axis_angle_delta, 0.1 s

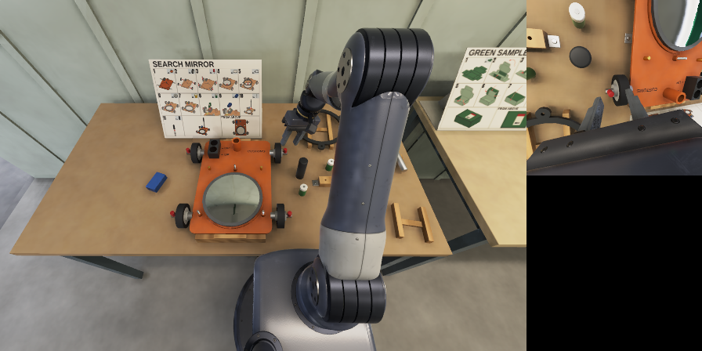R 539 58 123, -8 29 -95, -31 90 30, 42. Base. Head 0 57. Camera 10 153 716, 54 0 -84, 0 -100 0

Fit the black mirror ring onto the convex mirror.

position: 5.6 -2.5 -1.7; rotation: -0.89 -0.29 0.35 8.5; gripper: 3.8
base: 0.0 0.0 0.0
